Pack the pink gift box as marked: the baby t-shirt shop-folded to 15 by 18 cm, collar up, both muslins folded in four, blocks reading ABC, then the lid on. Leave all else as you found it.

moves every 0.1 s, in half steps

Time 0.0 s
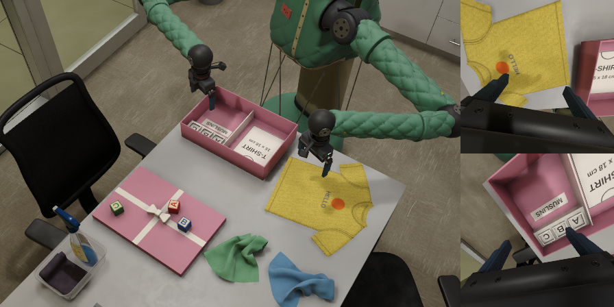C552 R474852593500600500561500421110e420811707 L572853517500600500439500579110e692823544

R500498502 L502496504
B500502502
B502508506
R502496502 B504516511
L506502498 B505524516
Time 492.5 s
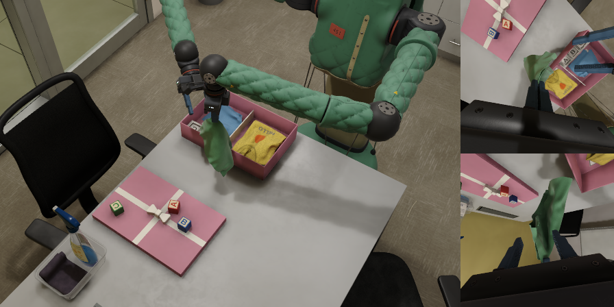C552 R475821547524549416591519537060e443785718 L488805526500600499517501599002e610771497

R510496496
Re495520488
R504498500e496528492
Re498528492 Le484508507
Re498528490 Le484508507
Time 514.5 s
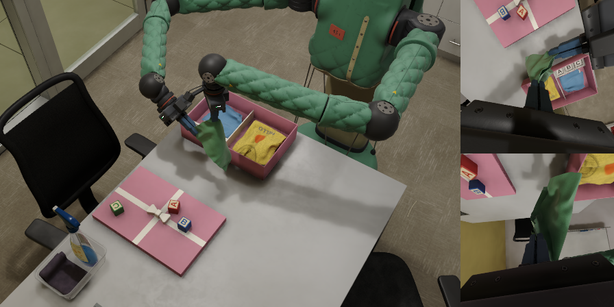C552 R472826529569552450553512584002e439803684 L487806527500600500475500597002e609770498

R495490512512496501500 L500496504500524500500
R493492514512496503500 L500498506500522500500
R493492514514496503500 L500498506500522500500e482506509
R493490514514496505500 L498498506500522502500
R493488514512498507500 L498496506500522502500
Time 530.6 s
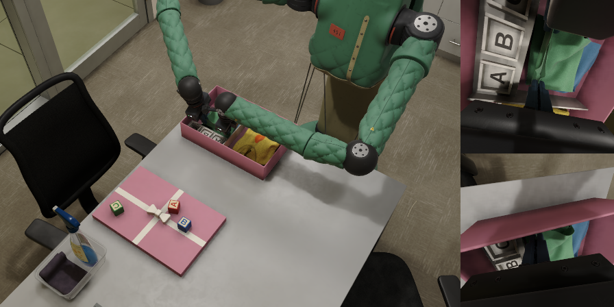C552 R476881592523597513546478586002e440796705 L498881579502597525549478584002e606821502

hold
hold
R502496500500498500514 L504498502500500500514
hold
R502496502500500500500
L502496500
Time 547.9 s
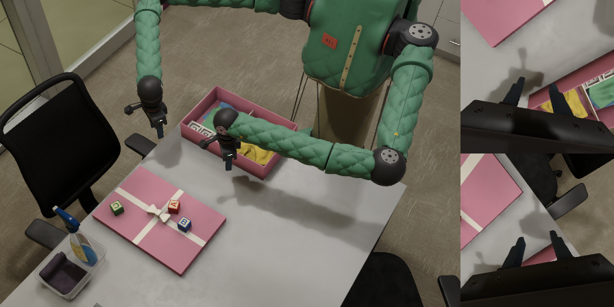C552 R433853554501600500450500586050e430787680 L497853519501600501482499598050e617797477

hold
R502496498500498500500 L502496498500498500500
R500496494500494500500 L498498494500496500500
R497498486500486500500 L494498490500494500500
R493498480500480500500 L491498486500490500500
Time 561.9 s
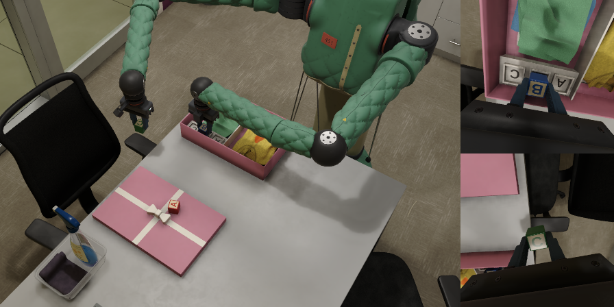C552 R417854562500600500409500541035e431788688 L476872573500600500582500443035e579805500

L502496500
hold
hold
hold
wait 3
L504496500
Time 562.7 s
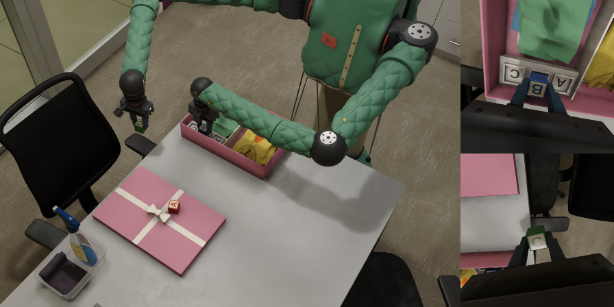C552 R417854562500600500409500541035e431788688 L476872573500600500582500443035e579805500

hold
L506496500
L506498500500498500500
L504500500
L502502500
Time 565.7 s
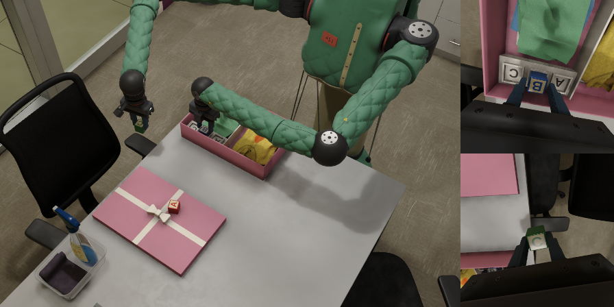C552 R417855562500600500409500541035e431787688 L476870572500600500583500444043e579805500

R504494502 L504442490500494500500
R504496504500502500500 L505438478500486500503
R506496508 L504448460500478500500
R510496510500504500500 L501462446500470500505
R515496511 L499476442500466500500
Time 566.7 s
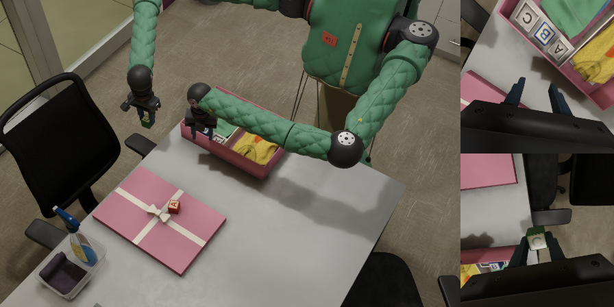C552 R423855568500600500411500547035e432788694 L475855547500600500600500494048e588797492

R525494519500502500500 L493492444500464500500
R527496519500504500500 L493494446500466500503
R529496519500504500500 L492494448500466502500
R529496519502504500500 L490494448500464502500
R529496517 L488494449500466500500
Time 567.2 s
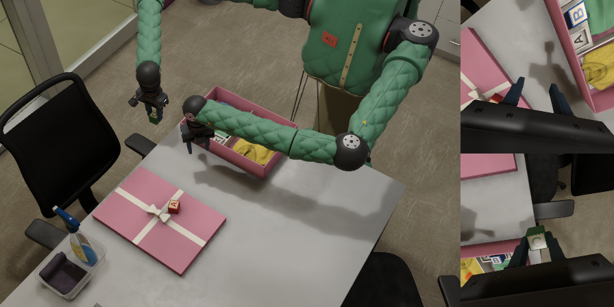C552 R430854573500600500413500549035e433788699 L472854532500600500596500528051e592797490

R531496517500504500500 L486496451498466500500e486498509
R533496516 L484498453498466500500
R535496516500504500500e500498502 L482496451500464500500
R541496512e498498498 L482500451500464502500
R547498510500504498500e498502496 L482500451500464502500
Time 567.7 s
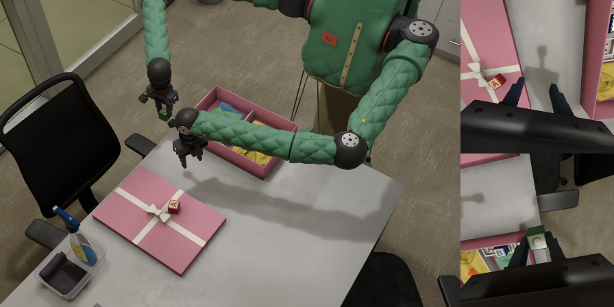C552 R440854577500600500415500552035e434787703 L466855518500600500582500558051e591796490

R549500510500504498500e498506494 L482504453500466500500
R548498508500504500500e498504492 L480502455498466500500
R552498508500504500500e498504490 L480506455498464500500
R552498506e497504488 L480506455500464502500
R552500504500502500500e497504486 L480508453500466502500
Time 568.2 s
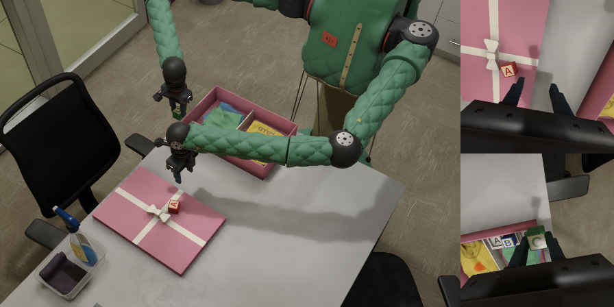C552 R453855579500600500416500555035e434788703 L460857505500600500558500581051e587798493

R550502504500504500500e497504484 L478510451498466500500
R544504504e495504486 L476514453498464500500
R538508504 L476516457500466502500
R532528504 L478524457500468502500
R524548505 L482530465498474500500
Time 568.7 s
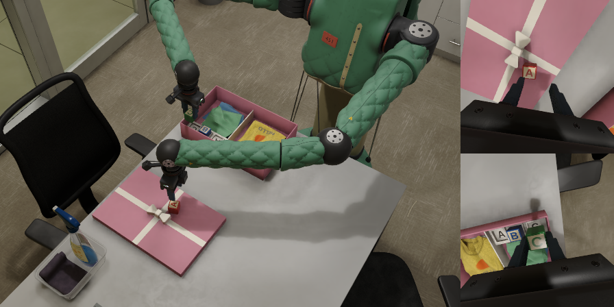C552 R463861580500600500417500556035e433789702 L453863492500600500530500595051e581800498

R516552503 L487530475498480500500
R512544501 L491524482500486502500
R508528502 L496514490500492502500
R506514502 L500506494498494500500
L502500498
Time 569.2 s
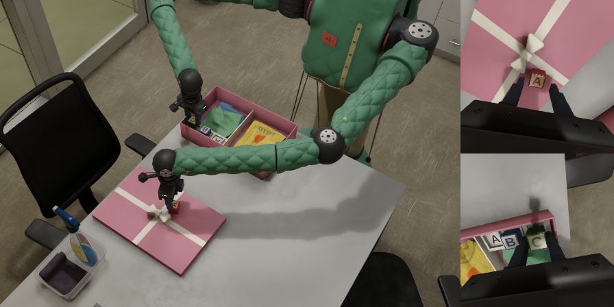C552 R465870580500600500417500556035e433792700 L450869489500600500519500598051e577804501

R502498500
hold
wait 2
L504498502
L504500502500500502497
R502498500 L504502502
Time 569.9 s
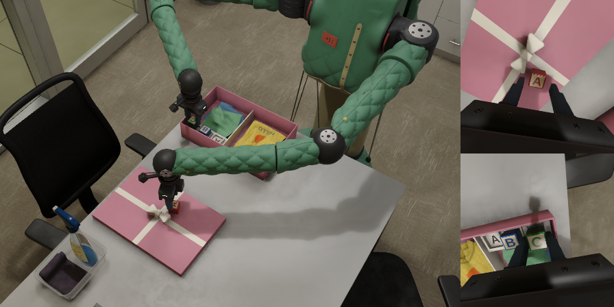C552 R465870580500600500417500556035e433793700 L450869489500600499519501598051e578804501

R502498498500500502500 L504504502502500500500
R502500498 L504506502
L504508500
R502500502 L504506500
L504506502500500502497
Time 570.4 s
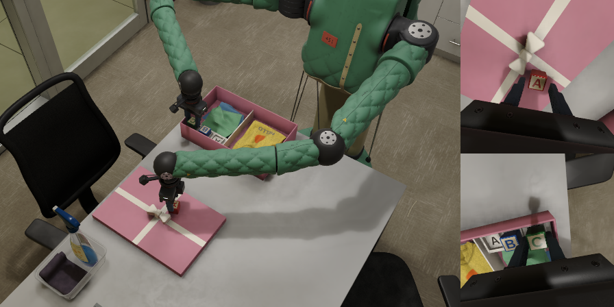C552 R464871580500600500417500556035e433793700 L451872489500600500519500598048e578806501

R504498500 L504506502
R504498500 L504506500500500500500
R502500500 L502506500
R502500502 L502506502
R502500502 L504506502e479506519
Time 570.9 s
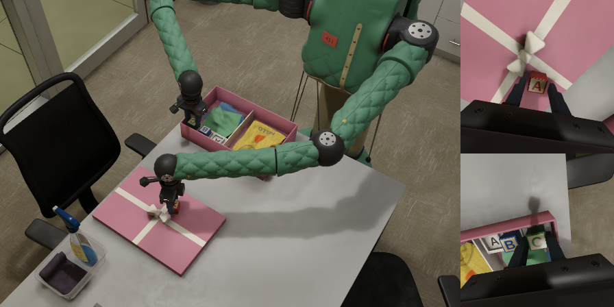C552 R464872580500600500417500556035e433793700 L451874489500600501520500598045e577807501

R504500500 L504506502
R504500500 L502506500
R502502500 L502506500
R502506500 L504504502
R502506500 L504502502
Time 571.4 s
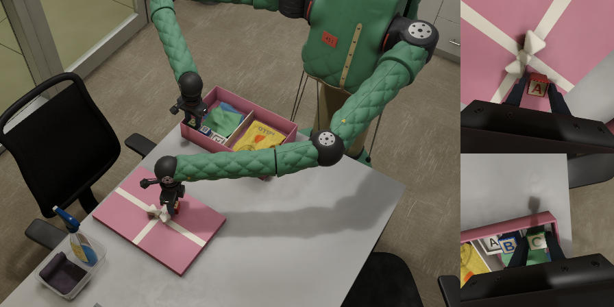C552 R465873580500600500417500556035e433793699 L451877489500600500519500598045e577808502

R502506500
R502506502 L502500502
R502504502
R502496500 L504494502
L504494500
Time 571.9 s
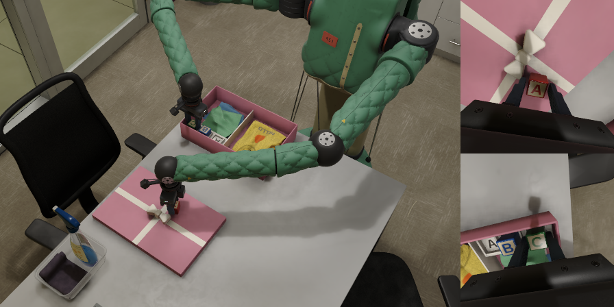C552 R464875580500600500417500556035e433794699 L451877489500600500519500598045e577808502

hold
hold
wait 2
R502496502500500500510 L504496502500500500494
R502496502500500500505
hold
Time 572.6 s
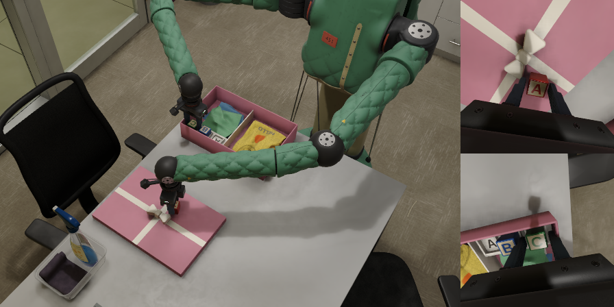C552 R464875580500600500417500556045e433794699 L451877489500600500520500598039e577808502

L502496500
hold
hold
L504496502500500500461
hold
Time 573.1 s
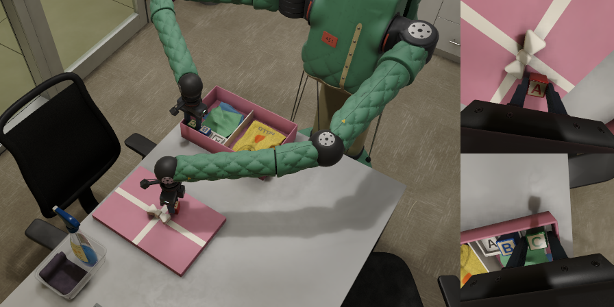C552 R464874580500600500417500556040e433794699 L451877489500600501520500598035e577808502

hold
hold
R504490500 L502490502
R504482500 L502482502
R502468500 L504468502
R500456500 L506454502498500500500
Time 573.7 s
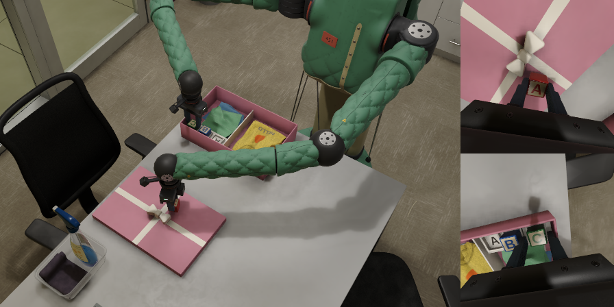C552 R464870580500600500417500556040e433793700 L451873489500600500519500598035e578807501

R496446498500498500500 L512440503498496500500
R488444497500496500503 L520434507500492500500
R474448491500490500500 L537438514500486500500e519478483
R461458484500486500500 L551446522500480500500e533478472
R453472474500480500500 L557458529502474500500
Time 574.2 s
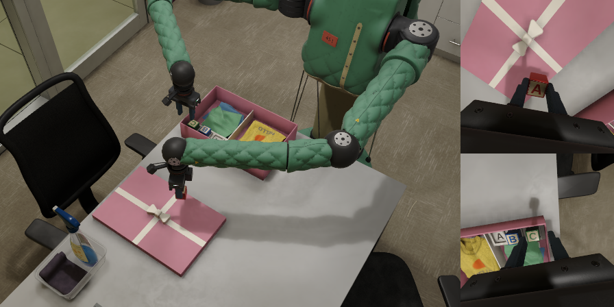C552 R457858577500600500413500549043e433790701 L459858492499600499507501600035e586799494

R444480465500476500500 L560474539502468500500
R442484457500474500500e490492454 L558482545502468500500
R444488453500472502500 L554486545502470500500
R448490450500472502500 L552488548502470500500
R448492448500472502500 L550490550500472498500e522502489
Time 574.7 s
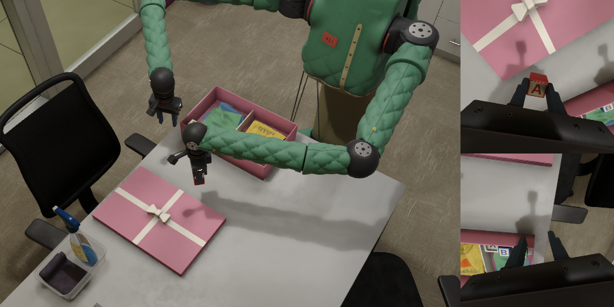C552 R441855564500600500403500525043e431788691 L474854505499600500478500597035e599799485

R450492448500470502500 L548494548500474498500
R451492446500468500500 L546492550502472500500
R455496442498468500500 L545496552502472500500
R459496438498468502500 L543496558500474500500
R469496433500466502500 L537498562500474500500e498514502
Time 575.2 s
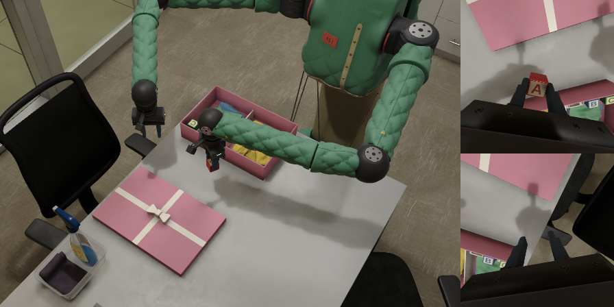C552 R428854548500600500400500494043e430788676 L486853519499600499454501589035e607800481

R481498429500464502500 L529498567502474500500e494512504
R493500426500464502500 L519500571502478500500e484510509
R502502426500466500500 L513498573500480500500
R510502425498468500500e508504412 L509498570500480500500
R515502427498470502500 L507500566502482500500
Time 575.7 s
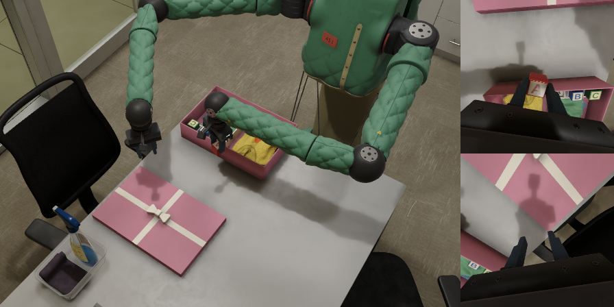C552 R427856527500600500407500462043e431788656 L489854538499600499436500577035e604802483

R519500427498470502500 L505500564502484500500
R522502425500470500500 L501500564500484500500
R523506427500472500500 L499500560500484500500
R523508427498474500500 L499502558500486500500
R523506429498474502500 L498502552500488500500
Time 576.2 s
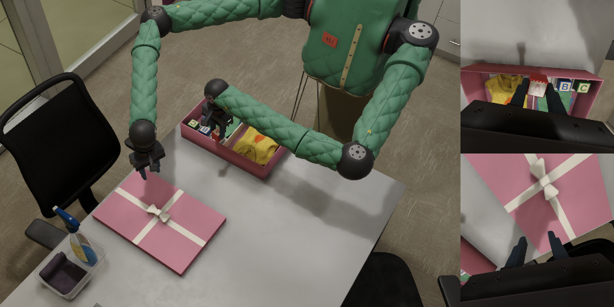C552 R432858507500600500421500439043e435790636 L489855554500600500426500567035e597804487

R525506427500472502500 L498504550500488500500
R523510429500474500500 L500506540500488500500e475508517
R519518429498474500500 L500512532500488500500
R515530437498478502500 L499528526502490502500
R513540445500482502500 L501548520500492502500
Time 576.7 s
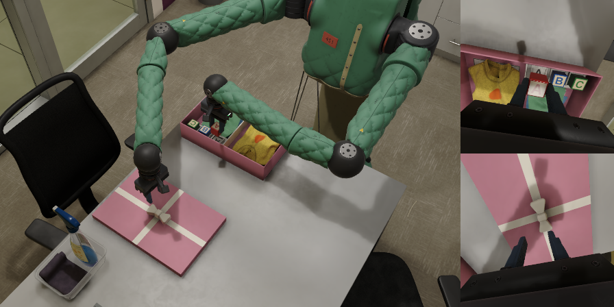C552 R436865488500600500437500422043e442793616 L488861563500600500419500559035e591807491

R510540459500486500500 L501550512500494500500
R509532470498490500500 L500544508500496500500
R505522482498494502500 L500528504
R506510490 L502516504
R504502496 L504506502
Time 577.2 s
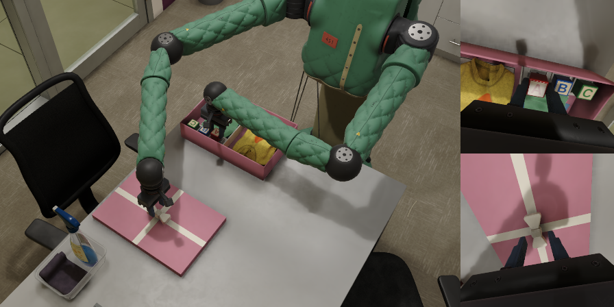C552 R437872482500600500443500418043e446797608 L487870565500600500418500557035e591814493

R504498500500500500500
hold
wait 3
R502498502500500500497 L502496500500498500500
R502502502
R502506502 L502498498
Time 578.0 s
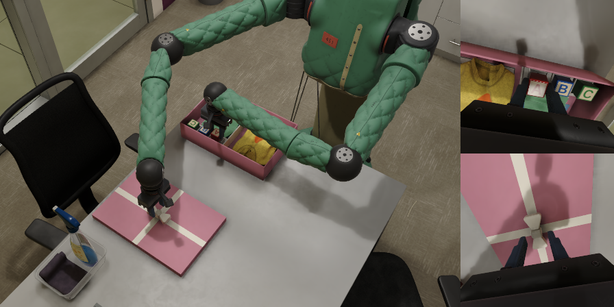C552 R438873482500600500443500418040e446798608 L487870565500600500417500556035e591814493

R504506500500498500500
R504506500 L502500500
R502506502
R502506502 L502498500
R502506502500500500497 L502498500
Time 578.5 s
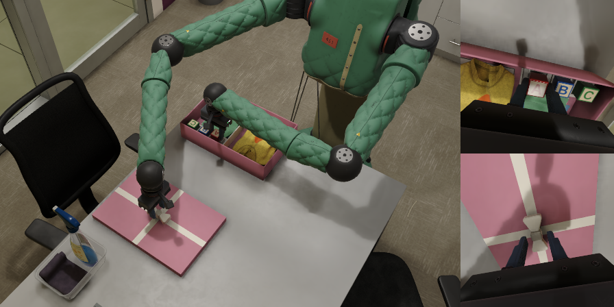C552 R437875482500600500444500417040e446799608 L487871564500600500417500556035e591814493

R504506500
R504506500 L502500500
R502506502
R502508502 L502500502
R502508502 L502500502
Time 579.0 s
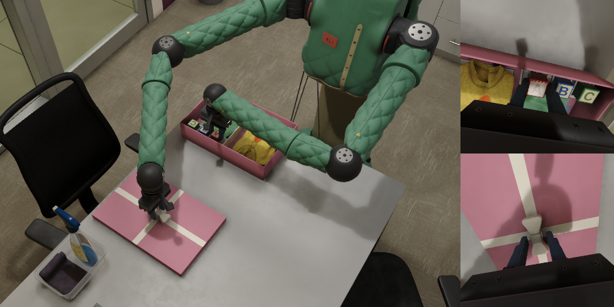C552 R437878482500600500444500417037e447801607 L487872564500600500417500556035e591815493

R504506500 L504502502
R502504500 L504504500
R502504500 L502506500
R502502502500500500497 L502506502
R504500502500500500497 L502506502
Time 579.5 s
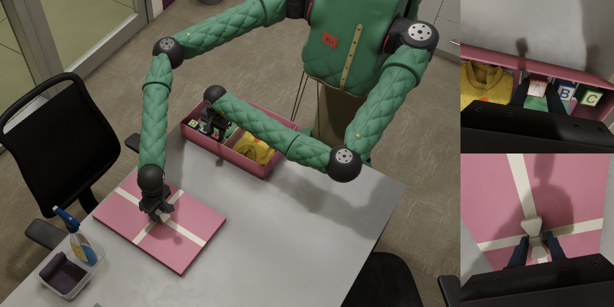C552 R437881482500600500444500417037e447802607 L487874564500600500417500556035e591816493

R504500502 L502504502
L502502502
R502494500 L502496500
hold
hold
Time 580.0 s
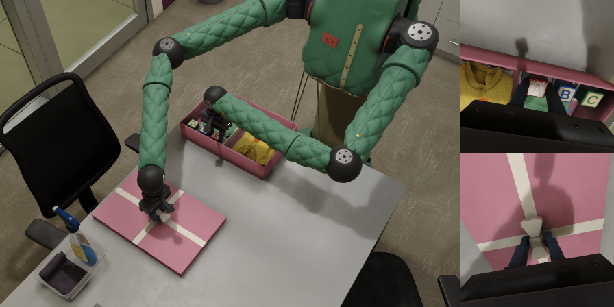C552 R438881482500600500444500417034e447802607 L487874564500600500417500556035e591816493

hold
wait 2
R502496502500500502493 L504498502500500500510
L502498502500500500507
hold
hold
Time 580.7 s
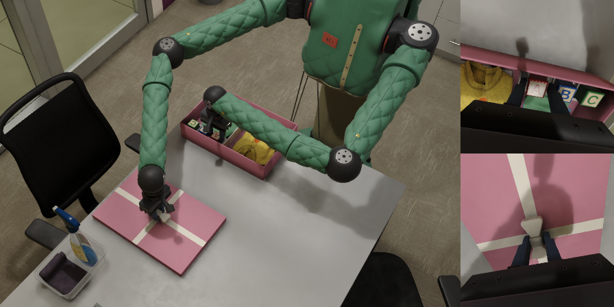C552 R437881482500600500444500417027e447802607 L487874564500600500417500556042e591816493

R502496500500500500473
hold
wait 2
L504490502
L504480502
L502468500
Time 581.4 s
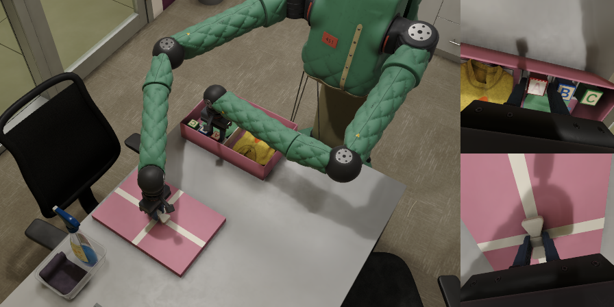C552 R437881482500600500444500417024e447802607 L487873564500600500417500556042e591816493

L504454498
L512442495500504500500
L520434491500506500504
L537442484500512500500
L553450477500518500507e541474470
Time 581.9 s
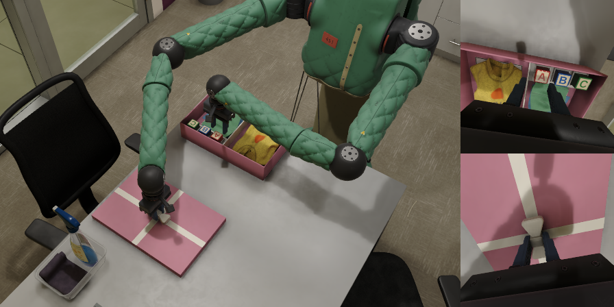C552 R437881482500600500444500417024e447802607 L491859562500600500420500560046e594809489

L563464473502522500500
L569474469502526502500
L571482467502530502500
L571486469502532504505
R502496502 L571488469502532504500
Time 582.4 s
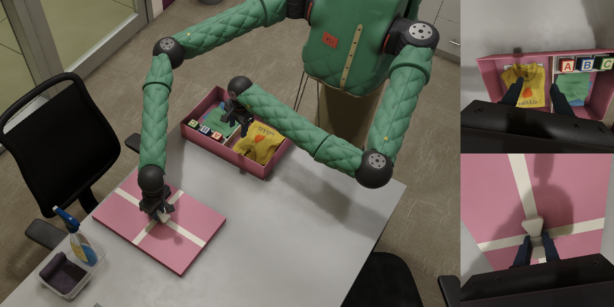C552 R438881482500600500444500417024e447802607 L509852554497600502438497579054e612805479

L573488469502532506500
L571490469502534506500e587504470
L569494469502534506504e585502474
L569494469502534508500e589506478
L569494471502532508503e589510482
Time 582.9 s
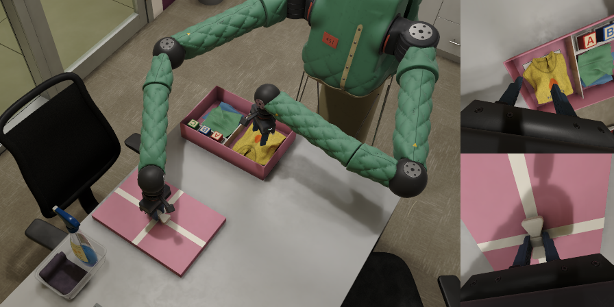C552 R438881482500600500444500417024e447802607 L528851545492600505467492594058e636805472

L567496473502532508500e589512486
L569498473500532510503e596510487
L567498473500532510500
L567498473500532510503
L565500475503530512500
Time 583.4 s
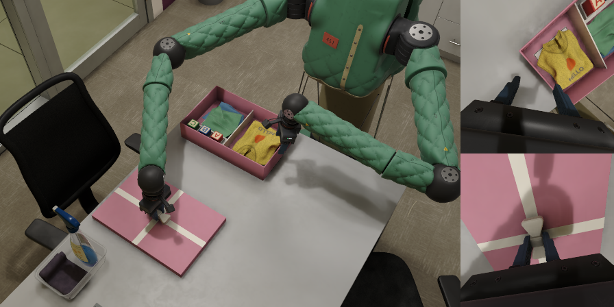C552 R438881482500600500444500417024e447802607 L546850537485598510498489599067e663806468

L563502477503530512504
L563504477501532514500
L561504477499532514503
L561506479499530516500
L561508479501530516503e607504521
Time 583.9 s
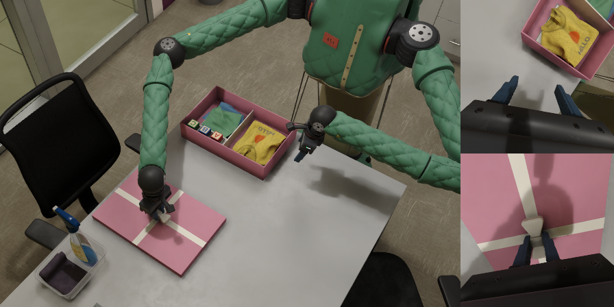C552 R438881482500600500444500417024e447802607 L563852530475596516528491595074e691809471

L559508481501528516500
L553508483499526516500
L545508486499524514500
L535506488499518512503
L522504495500512508500
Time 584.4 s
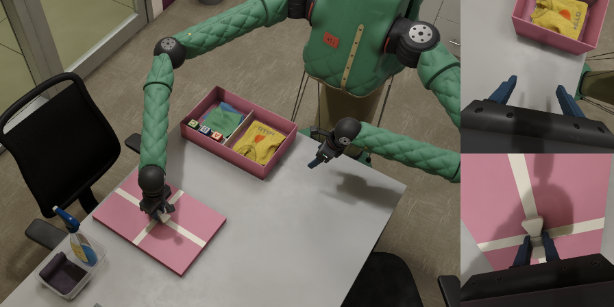C552 R438881482500600500444500417024e447802607 L576855525467591523551497586080e715809479

L514502497500508506500
hold
hold
hold
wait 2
L498498506
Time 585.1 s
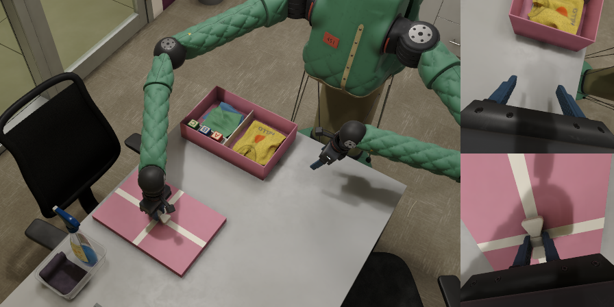C552 R438881482500600500444500417024e447802607 L578855525465591524554498584080e719809480

hold
L498498504
hold
hold
R500492502
R500488502
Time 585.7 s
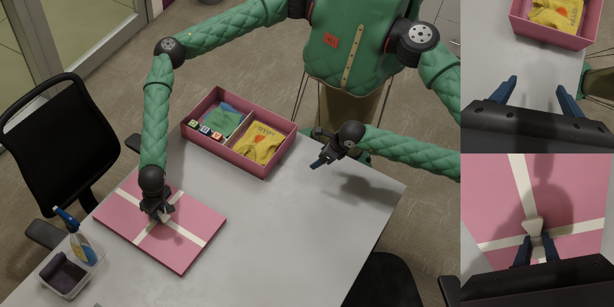C552 R438881482500600500444500417024e447802607 L578856525465591524554498584080e719809480

R500482502
R500474504
R500464504
R500458504498500498500
R504454510
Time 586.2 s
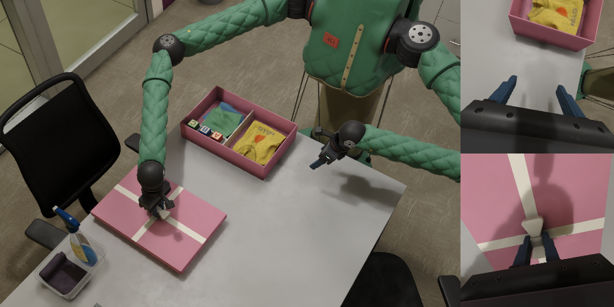C552 R438874482500600500444500417024e446799608 L578855525465590524554498584080e719809480

R509452516
R517448523
R523450531
R526456539
R530460543
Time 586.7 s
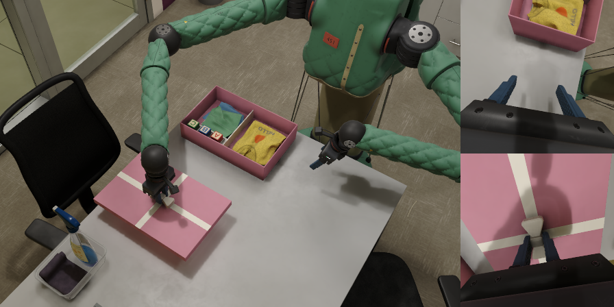C552 R443862488500600499444499417024e442793616 L578855525465590524554498584080e719809480

R532468547
R536476546
R536480550
R536482550
R536486550
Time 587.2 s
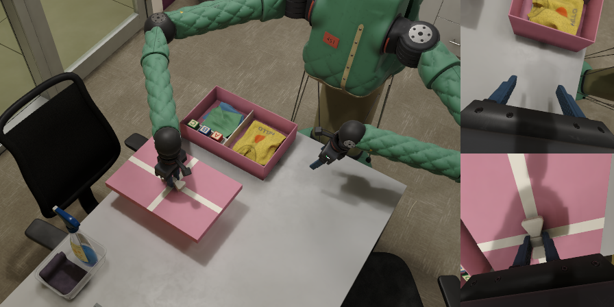C552 R453856501500600499444499417024e437791627 L578855525465590524554498584080e719809480

R536488550e491494524
R536488550 Le494498496
R534488548
R536490550
R537494552
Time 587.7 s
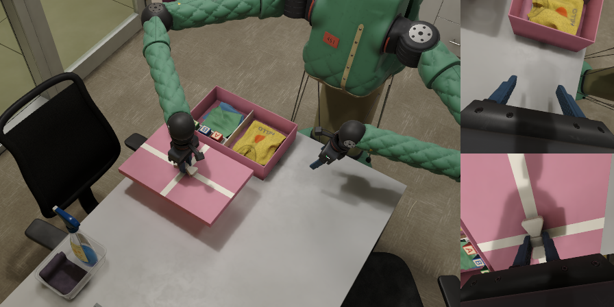C552 R462853514500600499444499417024e434788638 L578856525465591524554498584080e719809480

R538492550
R538494550
R536496550
R537498552
R539498552
